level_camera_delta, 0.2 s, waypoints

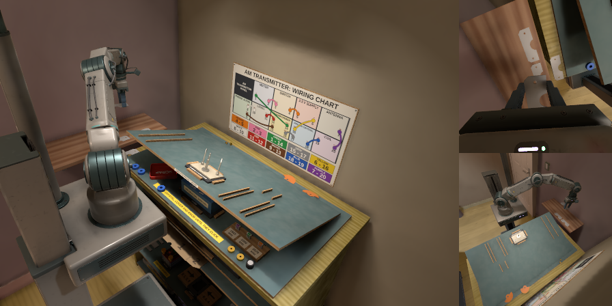R -479 658 1369, 2 100 -4, 51 -4 -86, 43. Base. Camera 1700, 4 56 83, 100 -7 0

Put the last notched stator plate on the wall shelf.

R445488505504480502495 B500500500
